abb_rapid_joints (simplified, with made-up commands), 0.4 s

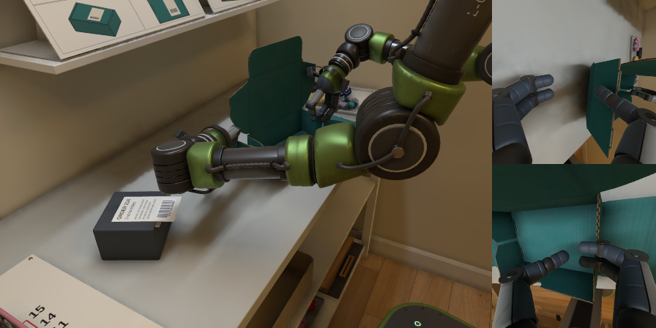R joints 0 3 91 59 -85 87, 519 -83 844, 17 32 -93, 1 -95 -32, 12, tips 0 -15 130, 12 14 131, -12 13 131. L joints 28 10 71 81 -100 61, 550 238 849, 39 -60 -70, -2 -77 64, 56, tips 0 37 135, 12 -36 136, -12 -36 136. Torso joints 671. Base. Camera -5 747 1289, 59 -62 -51, -74 -67 -4
T_ROB_R: MoveAbsJ [0.2,3.1,91.2,59.0,-85.5,86.6], v10, fine, tool0;
T_ROB_R: g_MoveTo 12.1;
T_ROB_R: Set_thumb [0.0,-15.3,129.6];
T_ROB_R: Set_index [11.5,14.3,131.1];
T_ROB_R: Set_middle [-11.5,13.4,130.7];
T_ROB_L: MoveAbsJ [28.0,10.0,71.1,81.0,-100.0,61.1], v10, fine, tool0;
T_ROB_L: g_MoveTo 56.2;
T_ROB_L: Set_thumb [0.0,37.2,134.7];
T_ROB_L: Set_index [11.5,-35.9,135.8];
T_ROB_L: Set_middle [-11.5,-36.3,136.2];
Set_torso [671.5];
Set_base [0.0,0.0,0.0];

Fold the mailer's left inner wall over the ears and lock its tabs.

T_ROB_R: MoveAbsJ [0.5,3.6,89.1,60.0,-85.5,85.3], v30, fine, tool0;
T_ROB_R: g_MoveTo 16.5;
T_ROB_R: Set_thumb [0.0,-15.5,129.7];
T_ROB_R: Set_index [11.5,20.8,135.2];
T_ROB_R: Set_middle [-11.5,16.6,131.7];
T_ROB_L: MoveAbsJ [19.8,2.1,84.0,85.6,-89.8,65.0], v200, fine, tool0;
T_ROB_L: g_MoveTo 56.4;
T_ROB_L: Set_thumb [0.0,36.9,134.3];
T_ROB_L: Set_index [11.5,-35.9,135.4];
T_ROB_L: Set_middle [-11.5,-36.2,136.3];
